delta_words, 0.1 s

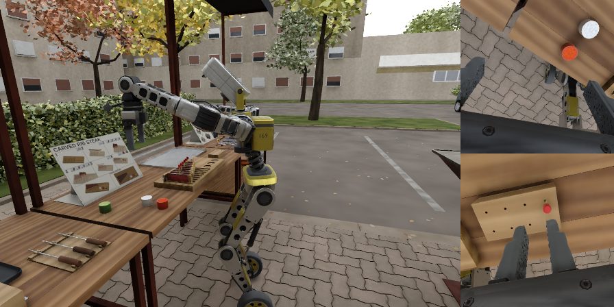R -117 359 1896, 0 100 -1, 29 1 96, 22. L -350 195 907, 0 100 0, -4 0 100, 110. Base. Camera 518, 0 26 97, 100 1 0

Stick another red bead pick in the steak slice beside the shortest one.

R right 6 down 25 away 12 tipaway 0 L right 0 B500500500
